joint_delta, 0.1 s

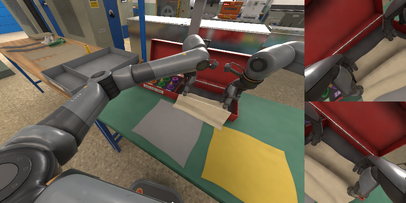R joints 85 82 -77 98 -88 80 -128, 534 -233 66, -35 10 -93, 89 -27 -36, 49, tips 17 17 124, 27 80 125, 6 84 125, -13 40 67. L joints 79 28 -56 89 70 -95 56, 576 -54 67, -36 9 -93, -89 26 37, 50, tips 17 -15 124, 26 -78 125, 6 -84 124, -13 -40 66. Torso joints 461. Base. Head 14 46. Camera 129 20 417, 68 17 -72, 25 -97 0

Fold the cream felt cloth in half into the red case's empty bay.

R503513503526483491518492t500502500i500496500m500492500r500501500 L493513500530483508512491t500498500i500504500m500508500r500500499
